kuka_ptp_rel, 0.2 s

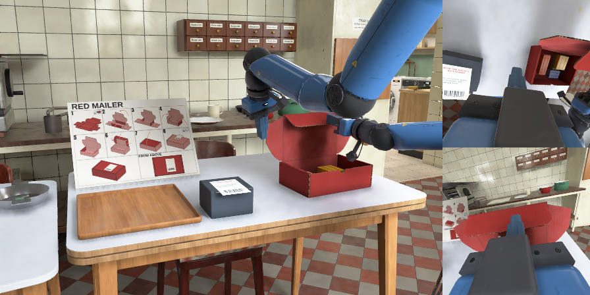R joints -16 0 82 -117 -29 118, 629 -158 976, 98 -17 10, -17 -99 0, 0. L joints -4 28 79 16 -92 -1, 652 115 954, 25 -30 -92, -17 -95 26, 0. Torso joints 736. Base. Camera -217 863 1165, 80 -56 -22, -57 -82 0

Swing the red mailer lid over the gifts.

R: PTP_REL {A1 -0.04, A2 -0.49, A3 1.96, A4 4.02, A5 0.95, A6 -4.26}
L: GRIP(0.1)
